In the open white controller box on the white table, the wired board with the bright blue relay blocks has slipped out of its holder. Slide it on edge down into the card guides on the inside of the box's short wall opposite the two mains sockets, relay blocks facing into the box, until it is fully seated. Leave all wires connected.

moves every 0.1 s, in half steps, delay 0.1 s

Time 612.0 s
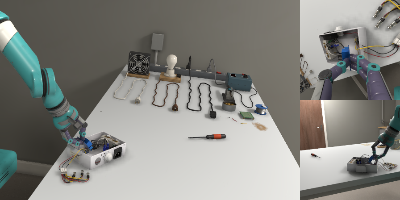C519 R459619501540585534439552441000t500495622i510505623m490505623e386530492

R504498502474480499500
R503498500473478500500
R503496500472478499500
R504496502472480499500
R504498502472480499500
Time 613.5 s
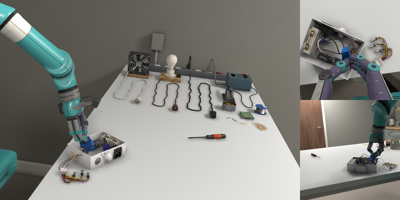C519 R461618501534594495477503403000t500495622i510505623m490505623e387530495

R496500505498508504500
R494500509494518509500
R495500511493524515500
R495500511492528516500
R495500511491530519500
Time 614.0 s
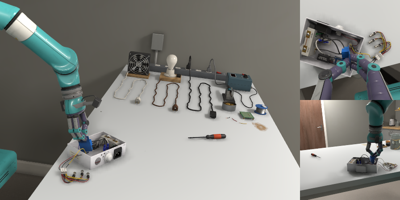C519 R460618503525596486462497407000t500495622i510505623m490505623e391530496

R494502512491530519500
R495502514491530519500
R497500512490530517500
R495500511491530519500
R495502511491530519500
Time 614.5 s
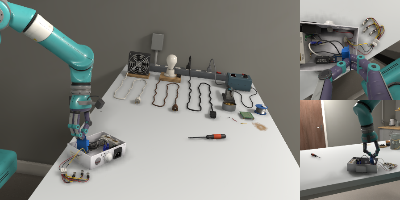C519 R458618506504597475441482421000t500495622i510505623m490505623e401533501

R495502511492526516500
R495502511492522513500
R499504506494520512500
R506508501495520514500
R509510498493522518500
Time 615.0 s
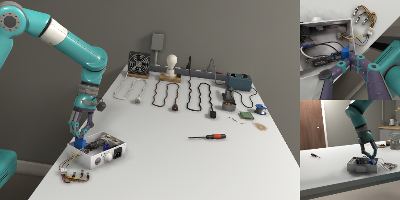C519 R458619507486594470429469436000t500495622i510505623m490505623e410537504

R509510498491524519500
R510510500492522516500
R509510498493518515500
R504508499
R500504500498504504500
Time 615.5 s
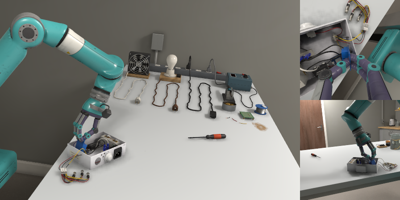C519 R460621507468590469425456451000t500495622i510505623m490505623e420544506

hold
hold
R502500496502498499500
R504500492
R504500492502496499500
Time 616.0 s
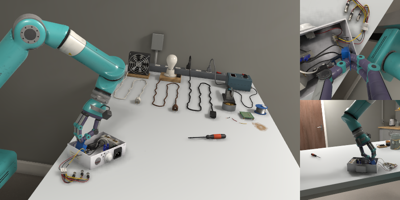C519 R460621506469590469425457450000t500495622i510505623m490505623e420544506

R505500494502496499500
R504498495502496499500
R505496494
R505496494500498500500
R504498495500498500500i500480487
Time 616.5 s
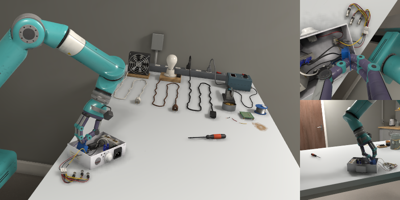C519 R461621505470590469426458448000t500495622i510505623m490505623e420543505

R502498496
hold
hold
hold
R500500503496500498500
R498500504491498494500
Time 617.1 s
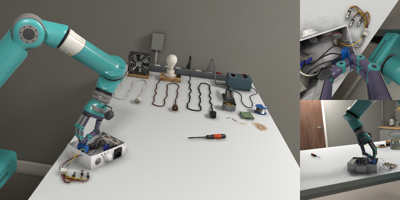C519 R461621504470590469426458448000t500495622i510504622m490505623e420543505

R496498505487498492500
R496498505486500491500
R498498504486500491500
R498500504488500491500
hold
